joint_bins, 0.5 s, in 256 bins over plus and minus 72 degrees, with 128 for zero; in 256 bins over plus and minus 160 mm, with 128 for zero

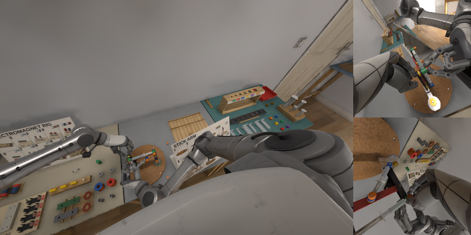R joints 33 12 -107 98 -48 -78 -13, 398 120 211, 100 -5 0, 5 86 -50, 3, tips 17 39 134, 24 61 135, 6 54 133, -11 46 60. L joints 46 54 -69 115 90 -52 -32, 461 127 215, -19 1 -98, 5 100 0, 10, tips 16 -37 134, 25 -63 135, 7 -64 135, -11 -65 131. Torso joints 944. Base. Head -24 52. Camera 124 -29 856, 56 -25 -79, -41 -91 0

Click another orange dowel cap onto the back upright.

127 128 128 128 127 127 127 0 133 128 127 128 130 129 127 123 124 128 128 128 129 127 128 126 129 127 127 29 128 128 128 128 128 128 128 128 128 128 128 128 128 128 128 128 128 128
